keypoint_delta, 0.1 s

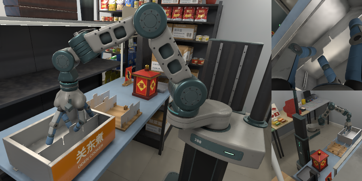R -223 380 545, -2 100 1, -89 -2 46, 12, tips 0 -14 157, 102 0 153, 0 16 157, -104 0 153. Base. Camera 521, 2 37 93, 100 -5 0

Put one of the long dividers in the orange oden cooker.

R500480509506501497494501503t500495500i519500487m500502501r486500490 B500500500
